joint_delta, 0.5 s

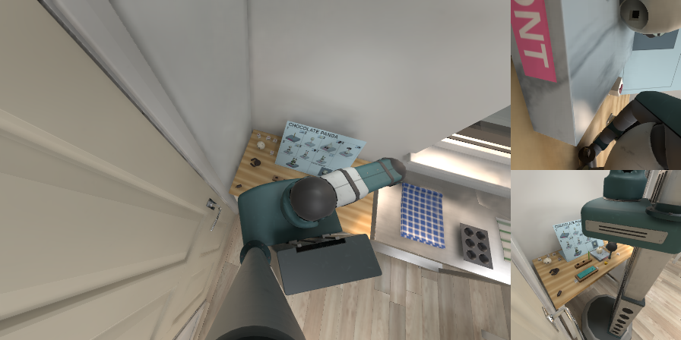R joints 80 101 111 -90 -67, 98 -346 13, -45 -64 -63, 84 -53 -6, 4, tips 15 34 124, 15 63 126, 6 44 69. Torso joints 961. Base. Camera -5 163 1027, 36 -6 -93, -17 -98 0

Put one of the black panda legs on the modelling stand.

R500464547489500496t500502500i501496499m500500498 B500500500
